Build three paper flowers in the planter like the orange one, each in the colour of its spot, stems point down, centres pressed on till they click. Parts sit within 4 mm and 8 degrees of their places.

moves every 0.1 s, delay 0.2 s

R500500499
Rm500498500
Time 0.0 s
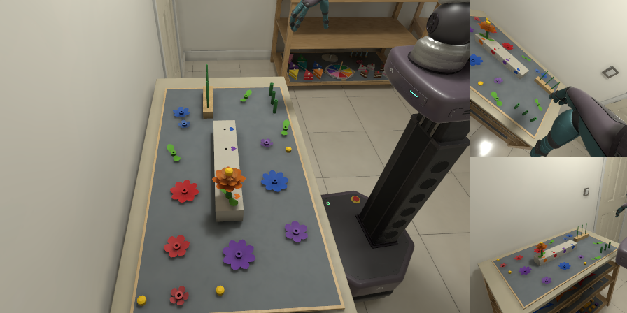C546 R570621526500600500401500484096t515488623i521606624m504606625r487607622l472604602e642508492

Ri498500500m500481499r500489501l500498501
Ri496500500m500456485r500458494l502476507
Ri495500500m502445462r502437467l506446496
Rm502458456r503449447l507439468
R501499500i498500500m502482469r502476456l505461455
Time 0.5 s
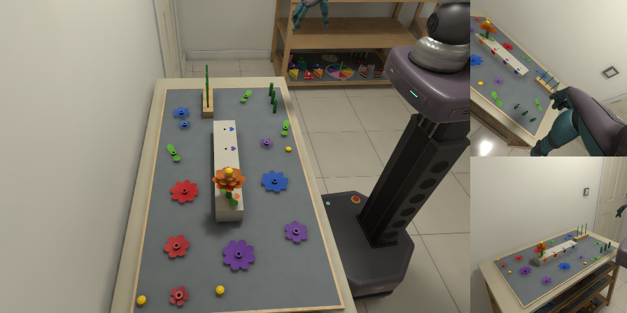C546 R569621526500600500401500484081t515488623i517606624m504562610r488563614l474577609e642508492

Rr501496479l501489465
Rm500499494l500501483
Rm500500495r500500498
Rr500501496l501500497 B502496494
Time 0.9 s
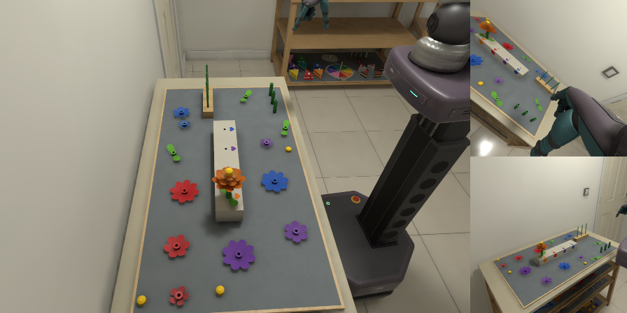C546 R570621526500600500401500484072t515488623i516605624m506544578r490539570l478539563e642508492

B508488480
Rr500500498 B514479466
Rr500500499 B516476462
B512481472
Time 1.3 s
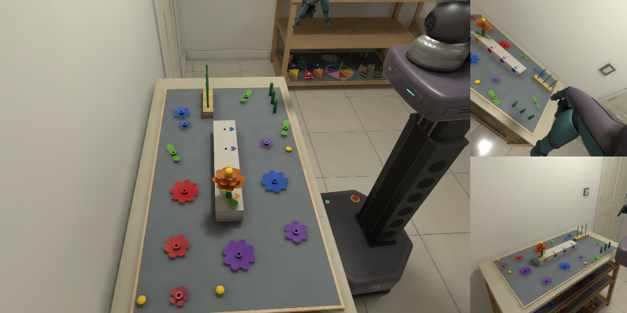C546 R571621534500600500401500489072t515488623i516605624m506544574r490540567l479539560e641508497

B505492488
hold
hold
hold
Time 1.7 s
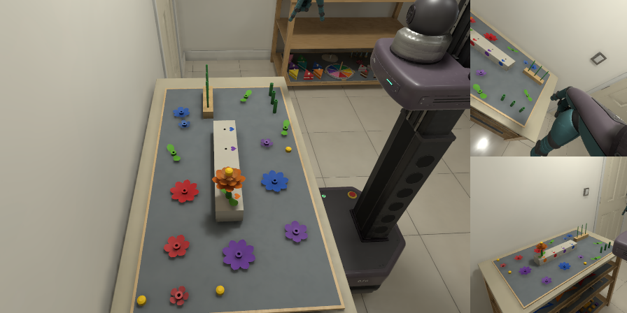C546 R570621544500600500400500494072t515488623i516605624m506544574r490540566l479539560e639507502

hold
R499501501
hold
hold
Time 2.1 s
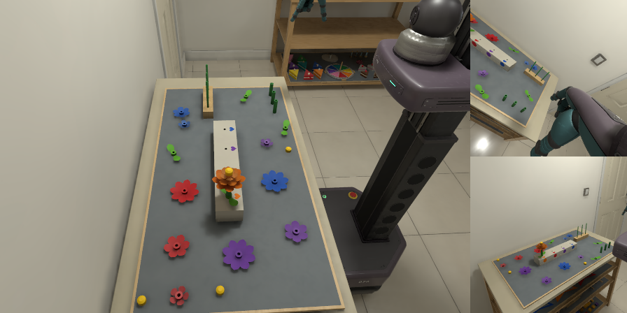C546 R570621543500600500400500494072t515488623i516605624m506544574r490540566l479539560e639508502

R497501498500501500500t500502501i500498501
R493503498500503500500t500512501i500489501e493500501
R485507497500506500500
R478511496500509500500t500513501i499487498
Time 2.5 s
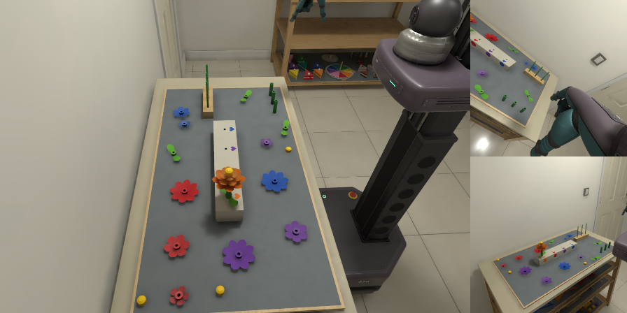C546 R569622543500600500400500496067t515490624i516601625m506544574r490540566l479539560e639508502

R468516494500512500500i499487489
R461520493500515500500t500504498i501485483
R454524491501518500500t500506493i501489486
R450528491501519500500t500510485i501490492
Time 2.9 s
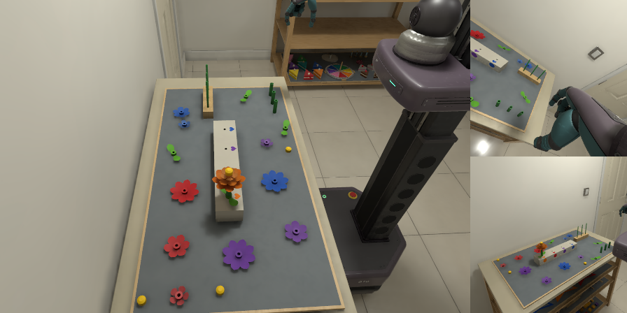C546 R559627541500600499400500509044t515504625i515581615m506544574r490540566l479539560e632510506

R448530490501520500500t500510483i501490498
R449532491501520501500t501510488i501495500
R450533491501519501500t501510495i500495500
R453535492501519500500t501511498i500496500
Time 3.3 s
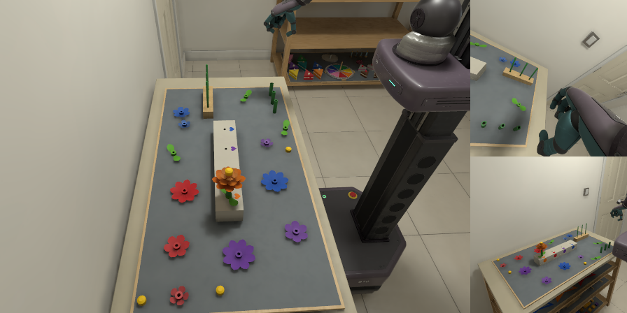C546 R543636539501600500405501530027t516515609i517570608m506544574r490540566l479539560e622514511

R456537492500517500500t500503499i501496499l500500499e453534515
R461537492500515500500t501511496i503487494m500500498r500500498l500500498
R470535494501512501500t500501500i500499500m501500500r500500499l500500499
R479531496501509501500t501501501m500500501r500500501l500500501
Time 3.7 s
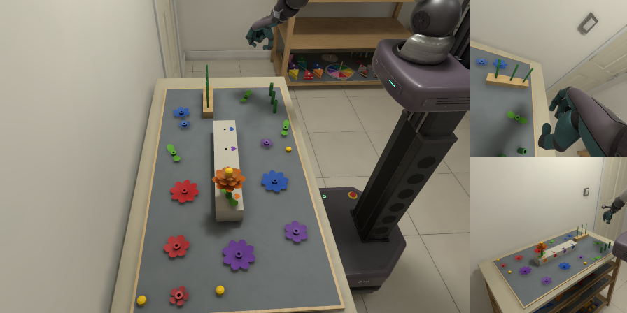C546 R524652535500600499415501553013t517526606i518564606m506544574r490540566l479539559e600528518

R488525497t500501500i499501501m500500501r500500501l500500501
R494519498500503500500t500500501i499502501
R498511499
Rt500499501
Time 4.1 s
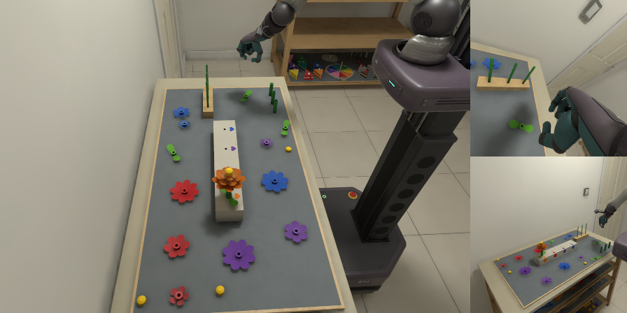C546 R518661535500600500420500560010t517529606i518563607m506544574r490540566l479539560e594536522

Ri500501500
hold
hold
hold
hold
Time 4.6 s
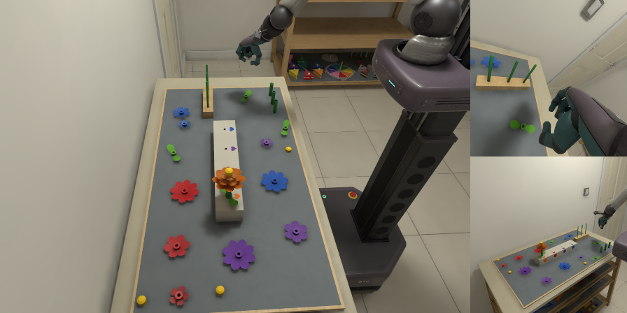C546 R518663535500600500420500560011t517528607i518565608m506544574r490540566l479539560e592539523

R502499498
R502498498
hold
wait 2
R501500500
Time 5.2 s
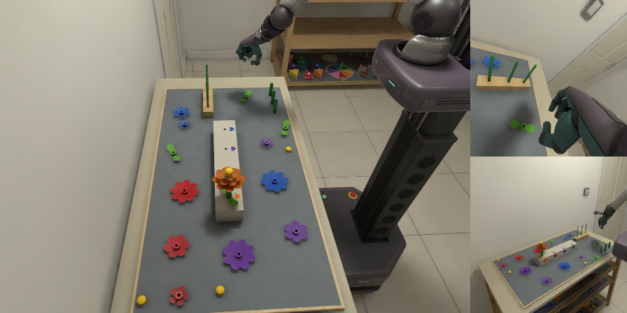C546 R518663534500600500420500560011t517528607i518565608m506544574r490540566l479539560e593539523

R501503500e502506503
R501509500e502512503
R501517499e501519502
R501524499e500525501
R501530499e499530503
R501528499e499529502
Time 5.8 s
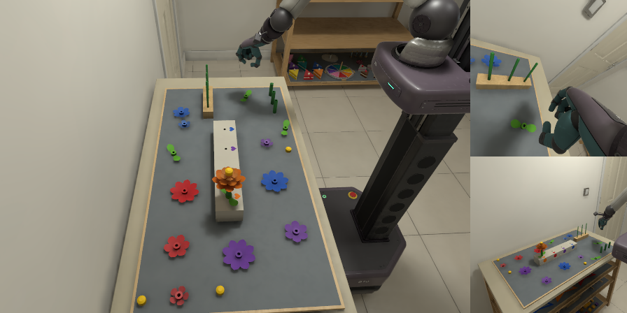C546 R518667534500600500420500560012t517528607i518565608m506544574r490540566l479539560e593545524

R501526500e500527502
R501523500e500524500
R501523499e500524500
R501522499e500523499
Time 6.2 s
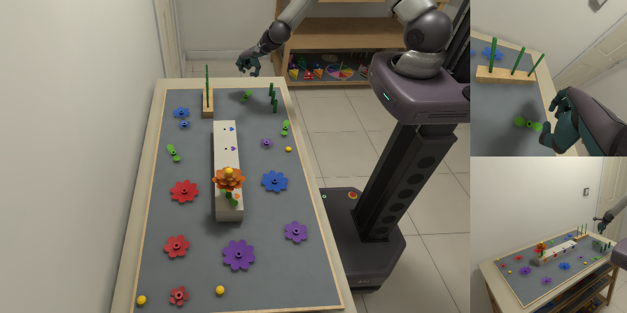C546 R518678534500600500420500560012t517528607i518565608m506544574r490540566l479539560e593555524

R501524499e500525500
R501524500e500525500
R501524500e500525500
R501523499e500524500
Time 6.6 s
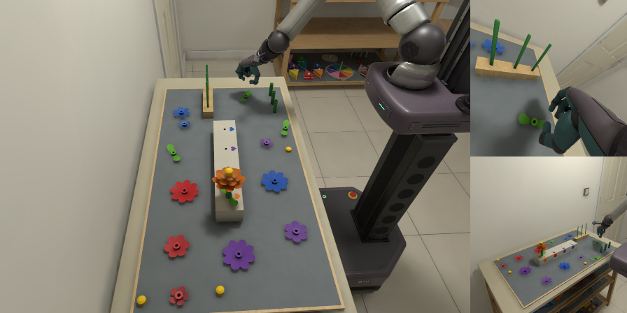C546 R518687534500600500420500560012t517528607i518565608m506544574r490540566l479539560e593564524

R501522499e500523499
R501519499e501520497
R501512500e501514496
Re501506497
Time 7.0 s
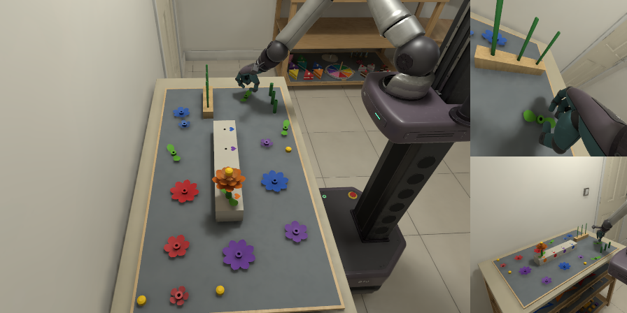C546 R518695534500600500420500560012t517528607i518565608m506544574r490540566l479539560e593573524

R501500499
hold
hold
hold
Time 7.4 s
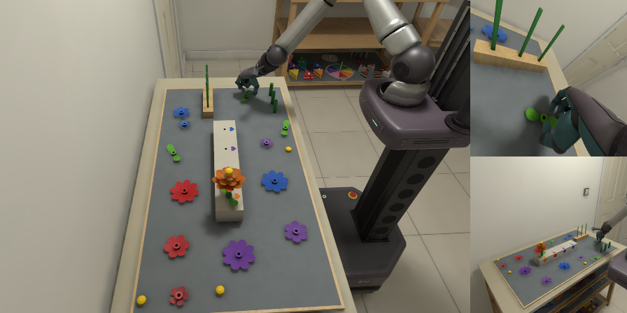C546 R518697534500600500420500560012t517528607i518565608m506544574r490540566l479539560e593574523

hold
R500503501
R500506502
R499510503
R499511503501499501500
R500511502
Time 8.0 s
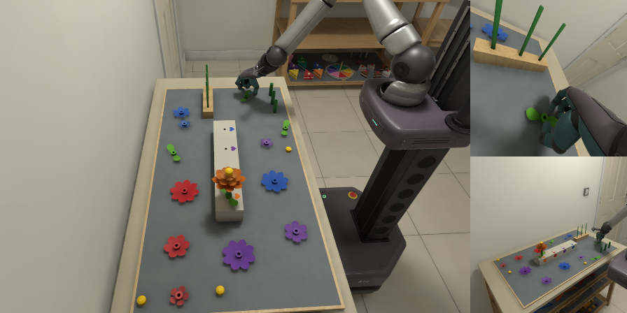C546 R518699535500600500420500560012t517528607i518565608m506544574r490540566l479539560e593575524

R501510500
R501507500
R500505499
hold
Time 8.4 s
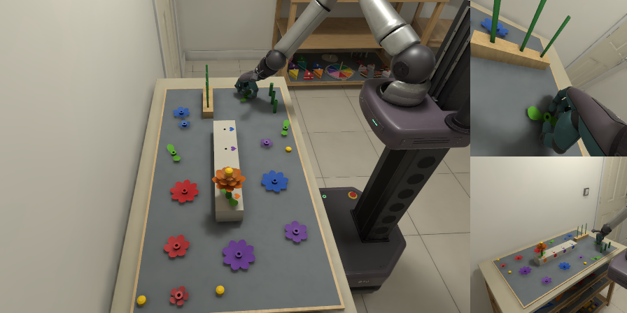C546 R517703536500600501420499559012t517528607i518565608m506544574r490540566l479539560e592580527

hold
hold
Rt500501500i500499500
Rt500505500i500495500
hold
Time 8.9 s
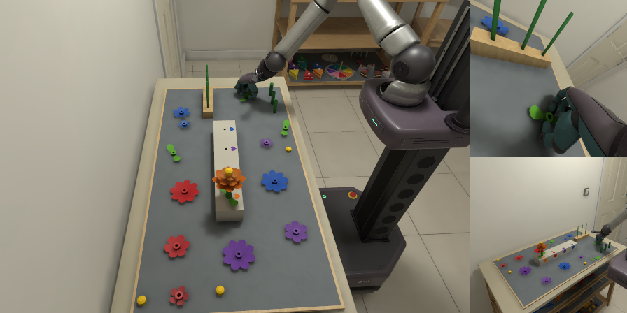C546 R517704535500600501420499560011t517528607i518565608m506544574r490540566l479539560e592581527

Ri500495500
Rt500498500i500499500
Rt501500499i501498499m500500498r500501498l500500499
Rm500500497r500500497l501500497
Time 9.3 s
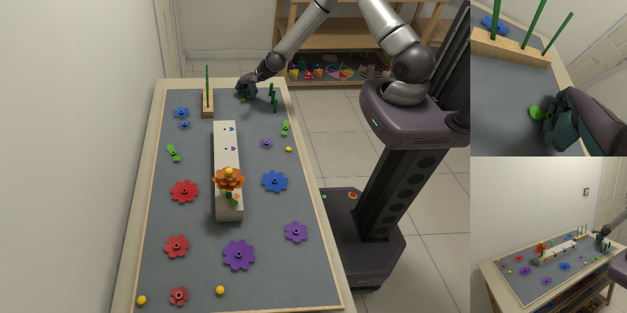C546 R517704535500600501420499560006t517531607i518562608m506543574r490540566l479539560e592581527

Rt500503499i500497499m500500497r500500497
Rt500503499m500500497r500500497l501500497
R501498500i500497499m500500497r500500497
Rm500500497r500501498l500501498
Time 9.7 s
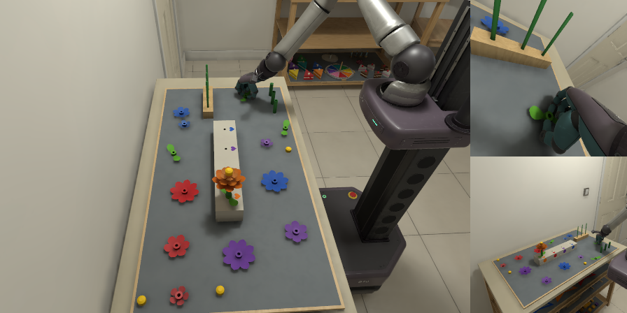C546 R517704535500600501420499560006t517531606i518561608m506544571r490540563l479539557e592581527

R501495500r500501498
R501493499
R500485496500499500500
R498477491500497500500
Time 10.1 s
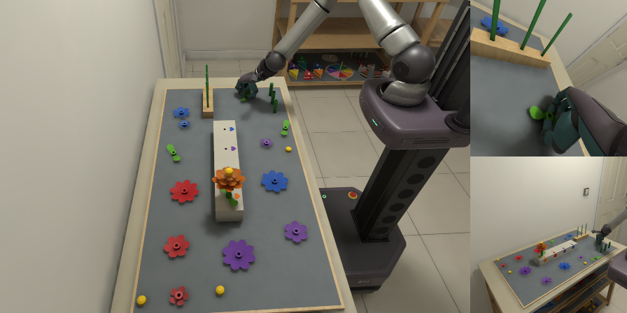C546 R517703536500600501420499560005t517532606i518560608m506544568r490541560l479540555e592580527

R494471480500493500500
R488469466500488500500e497473477
R483472454500483500500e493476475
R480476446500479500500e490480474
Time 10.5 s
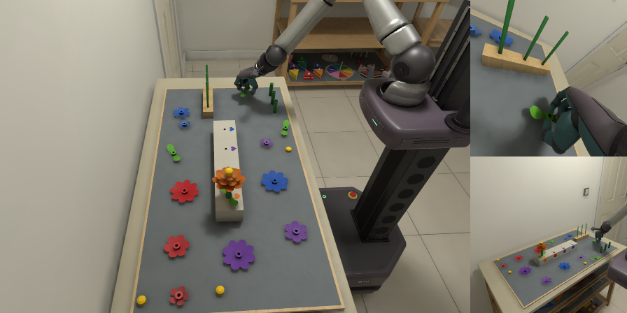C546 R515695531499600501416499555005t517532606i518560608m506544568r490541560l479540555e592573522

R478480443499478499500e486484473
R478484441499477499500e484487471
R478487441500477500500e481489469
R478490440500477500500e479491466
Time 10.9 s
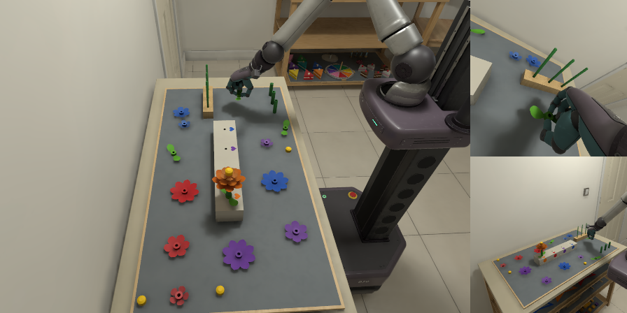C546 R508687512500600500405500532004t517532606i518560608m506544568r490541560l479540555e589566513

R478491441500478500500e477493462
R477493441499478500500e475495457
R478495444499478501500e476497455
R480497449499480501500e478500458
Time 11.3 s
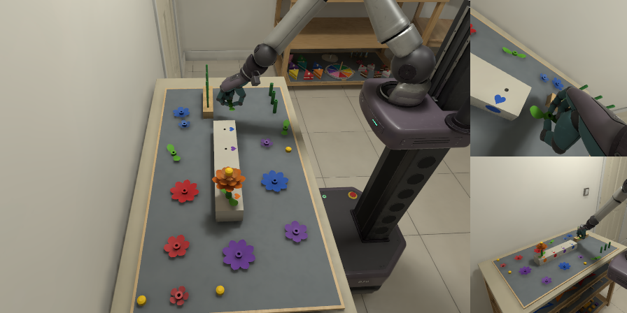C546 R498683488501600500400501501004t517532606i518560608m506544568r490541560l479540555e579562497

R485500459500484500500e482503467
R489501470500489500500e487504478
R493502480500492500500e491505488
R496503487500495500500e494505494
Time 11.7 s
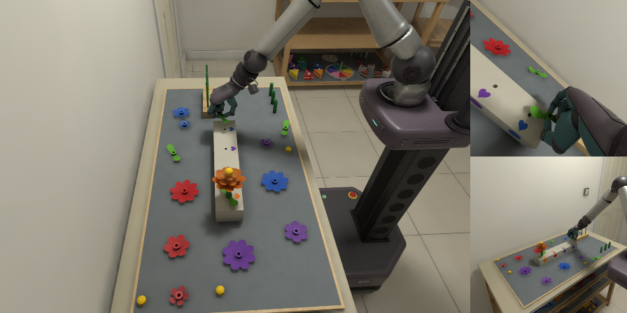C546 R492683472500600500402500479004t518532606i518560608m506543568r490541560l479540555e573562484

R498503492500497500500e495504498
R499502495500498500500e496504499
R500501497e498503500
R500501499e499502501
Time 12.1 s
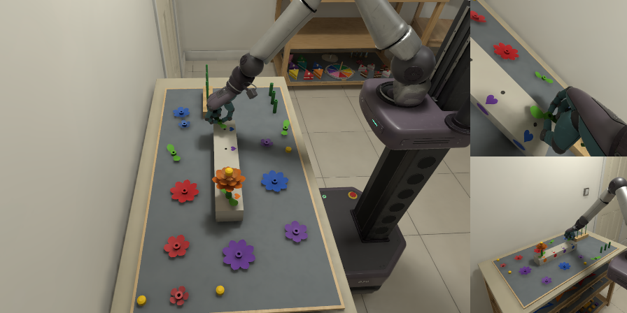C546 R490684468501600500403500474004t518532606i518560607m506543568r490541560l479540555e571563482

R501500500e499501501
Re499501500
hold
hold
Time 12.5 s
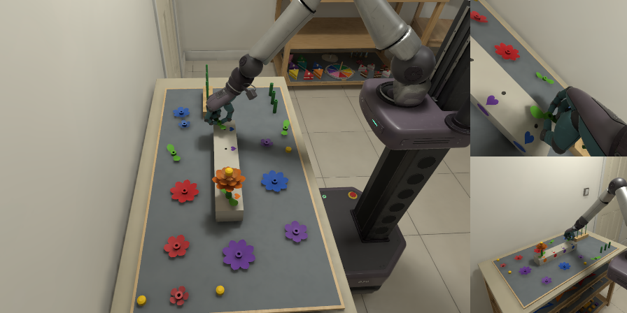C546 R490685468501600500404501474004t518533606i518560607m506543568r490541560l479540555e571564482

hold
R505505500499502501500t500502500i500497499
R510509500499503501500
R513512501499504501500
R512509500499504501500e507517542
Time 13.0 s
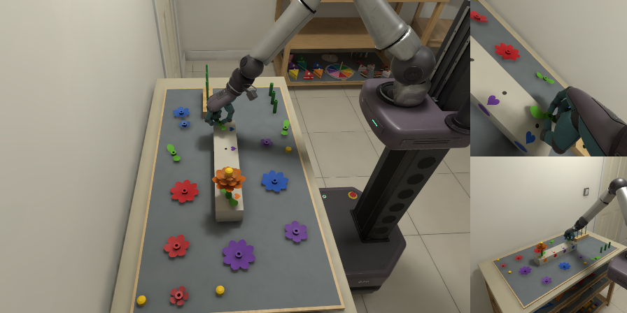C546 R492686467500600499403500475004t517532606i518559607m506543568r490541560l479540555e571565487

R509507500499504501500e506516536
R505505500
R502502500
hold
